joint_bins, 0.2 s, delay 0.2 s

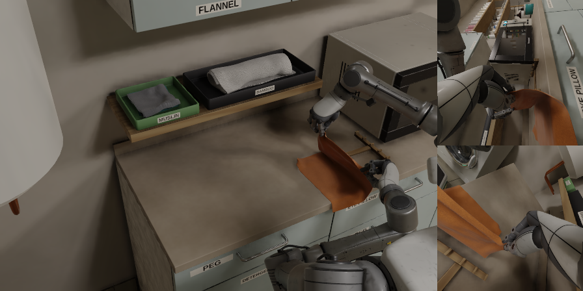R joints 79 30 -50 62 92 -79 -66, 796 -69 118, 30 -7 -95, -23 96 -15, 0, tips 18 48 134, 27 55 136, 8 53 137, -12 51 132. L joints 44 4 -70 104 -39 -83 21, 587 -128 92, 84 31 -44, -50 74 -44, 0, tips 20 -55 131, 28 -62 137, 6 -52 133, -11 -46 60. Torso joints 662. Base. Camera -330 543 996, 78 -18 -61, -23 -97 -1

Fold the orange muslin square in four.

127 123 122 130 120 131 134 0 128 128 128 128 128 128 128 128 128 128 128 128 122 135 125 129 117 135 148 0 128 128 128 128 128 128 128 128 128 128 128 128 128 128 128 128
